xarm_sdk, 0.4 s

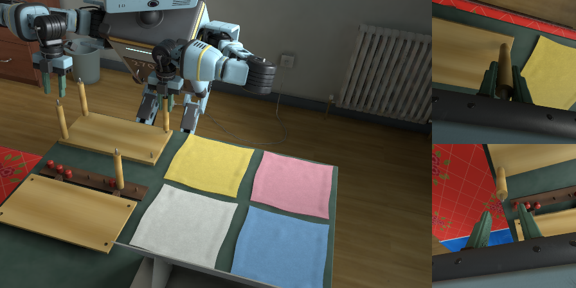R 510 -181 214, 20 0 -98, -1 100 0, 42. L 354 139 135, 5 0 -100, -3 100 0, 21. Base. Camera 1453 595 981, -74 -18 -65, -29 96 7
right.set_servo_cartesian([509.9, -181.1, 214.2, -179.9, 11.7, -179.2])
right.set_gripper_position(326)
left.set_servo_cartesian([354.2, 139.0, 134.7, -180.0, 2.9, -178.1])
left.set_gripper_position(164)
base.move(0.0, 0.0, 0.0)

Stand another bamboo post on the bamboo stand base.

right.set_servo_cartesian([509.8, -181.1, 214.3, -179.9, 11.7, -179.2])
left.set_servo_cartesian([354.2, 139.0, 124.3, -180.0, 2.9, -178.1])
left.set_gripper_position(3)
base.move(0.2, 0.2, 0.0)
